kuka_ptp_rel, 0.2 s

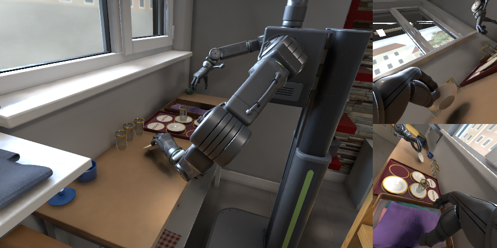R joints 76 85 -93 110 108 -44 -43, 436 -332 152, 0 0 -100, 57 82 0, 70, tips 13 -2 105, 20 80 106, 6 81 105, -8 34 55, -18 33 50. L joints 40 66 -101 106 -101 -52 155, 433 192 66, 68 -47 -57, -47 32 -82, 0, tips 14 -40 101, 17 -49 106, 4 -48 104, -11 -49 102, -23 -46 92. Torso joints 746. Base. Camera 107 874 514, 28 -86 -43, -94 -34 5

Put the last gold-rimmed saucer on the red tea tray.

R: GRIP(69.6)
L: PTP_REL {A1 -0.21, A2 -1.12, A3 -0.85, A4 2.32, A5 1.56, A6 0.09, A7 -3.86}
